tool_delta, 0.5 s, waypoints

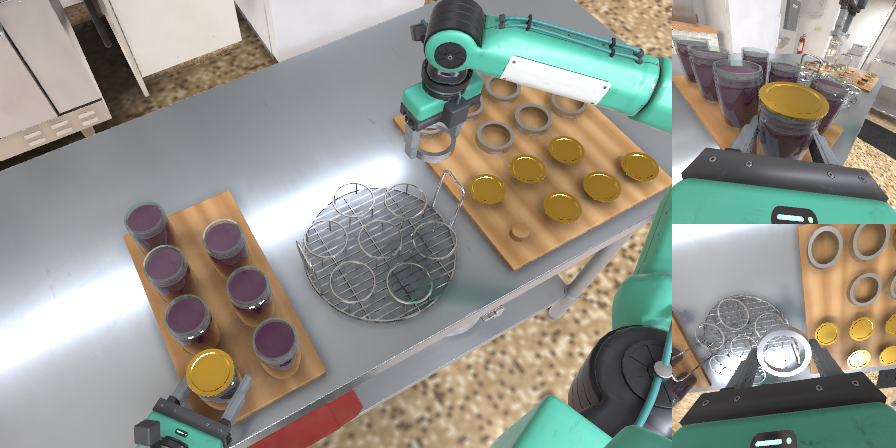R 140 697 576, -1 100 0, 87 1 49, 72. L -189 830 236, 36 24 90, 93 0 -37, 65. Base. Camera 882, -2 86 52, 100 2 0

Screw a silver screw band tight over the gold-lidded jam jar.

R429321504500500437487 L500500500500500500485 B500500500
